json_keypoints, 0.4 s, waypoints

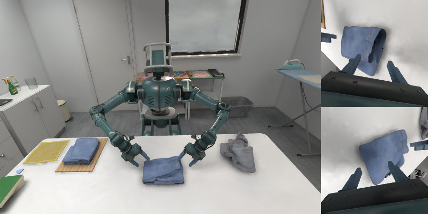R 527 -104 78, -1 58 -81, 0 81 58, 76. L 530 149 75, -1 -56 -83, 0 83 -56, 76. Base. Camera 1217 40 803, -89 -3 -46, -1 100 -4
{"right": {"points": [529.0, -173.6, 175.7, 527.2, -142.8, 50.2, 527.6, -64.6, 106.2]}, "left": {"points": [531.3, 217.2, 173.8, 530.2, 189.1, 47.6, 530.1, 109.8, 101.9]}, "base": [0.0, 0.0, 0.000]}

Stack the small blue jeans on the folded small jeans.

{"right": {"points": [528.6, -158.5, 136.2, 526.6, -127.1, 10.8, 527.1, -49.2, 67.2]}, "left": {"points": [531.5, 198.5, 134.4, 530.7, 169.4, 8.4, 530.6, 90.5, 63.3]}}
